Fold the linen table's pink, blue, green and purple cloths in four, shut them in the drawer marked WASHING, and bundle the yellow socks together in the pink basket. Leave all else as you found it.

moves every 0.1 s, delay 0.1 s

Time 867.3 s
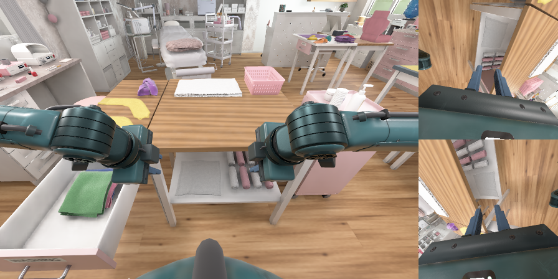C539 R528578323485585551501552414028e611534293 L467580324514585551499448585028e387518283 E500540

B501487500
B500490500
B500493500
B500495500
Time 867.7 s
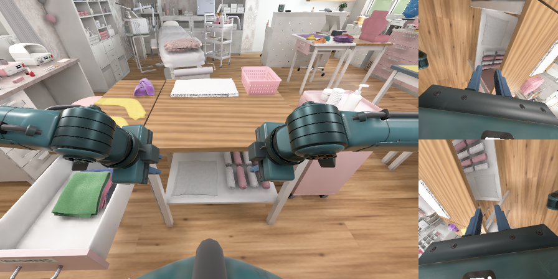C539 R528578323485585551501552414028e611534293 L467580324514585551499448585028e387518282 E500540

hold
B505500497
B514503491
B525505485
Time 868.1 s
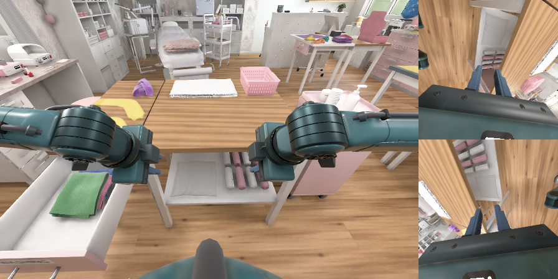C539 R528578323485585551501552414028e611534293 L467580324514584552499448585028e387518283 E500540

B535506479
B544507473
B552509467
B559510463
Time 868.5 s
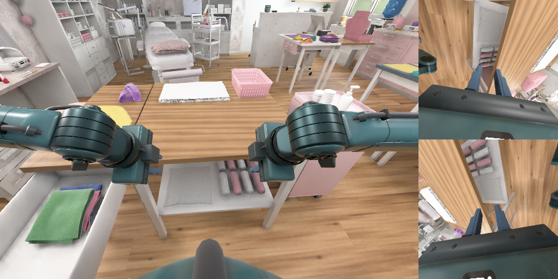C539 R528578323485585551501552414028e611534293 L467580324514585552499448585028e387518283 E500540

B563510461
B566510460
B568511458
B567511458
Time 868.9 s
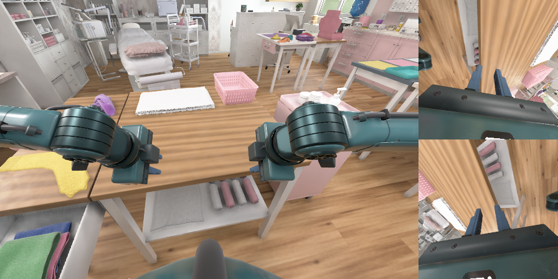C539 R528578323485585551501552414028e611534293 L467580324514585551499448586028e387518282 E500540

B564510460
B560510463
B554509466
B547508470
